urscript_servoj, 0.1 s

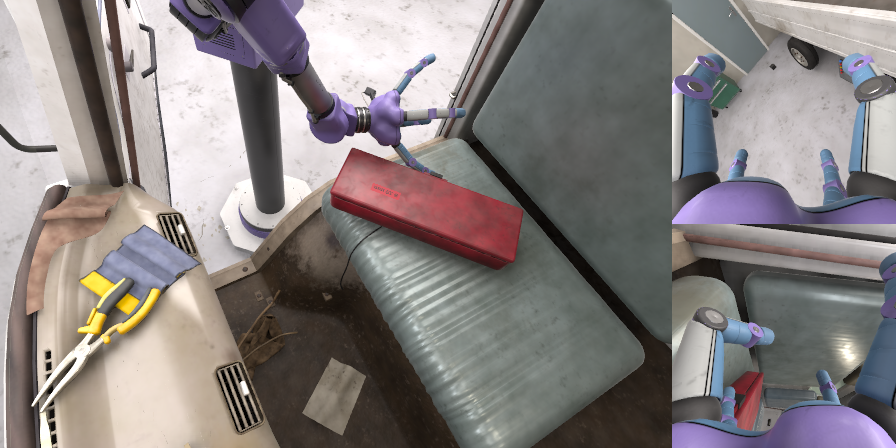R joints -38 146 132 -31 -72 -134, 614 -195 129, 85 52 -8, 38 -50 78, 109, tips 0 -31 163, 140 0 161, 0 97 179, -137 -4 162. L joints 52 95 103 -147 114 -87, 473 685 491, 73 42 -54, 58 -80 15, 195, tips 0 110 179, 110 0 179, 0 -110 179, -110 0 179. Camera 580 -965 817, -11 49 -86, 93 35 8
servoj([-0.6573, 2.5488, 2.2958, -0.5483, -1.2537, -2.3312]) # right
rq_move(113) # right
set_thumb([0.000, -0.031, 0.163]) # right
set_index([0.140, 0.000, 0.161]) # right
set_middle([0.000, 0.097, 0.179]) # right
set_ring([-0.137, -0.004, 0.162]) # right
servoj([0.9125, 1.6655, 1.7952, -2.5614, 1.9937, -1.5246]) # left
rq_move(0) # left
set_thumb([0.000, 0.110, 0.179]) # left
set_index([0.110, 0.000, 0.179]) # left
set_middle([0.000, -0.110, 0.179]) # left
set_ring([-0.110, 0.000, 0.179]) # left

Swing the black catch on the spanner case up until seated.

servoj([-0.6471, 2.5522, 2.3000, -0.5571, -1.2617, -2.2738]) # right
set_index([0.140, 0.000, 0.160]) # right
set_ring([-0.141, 0.002, 0.159]) # right
servoj([0.9117, 1.6660, 1.7951, -2.5601, 1.9920, -1.5234]) # left
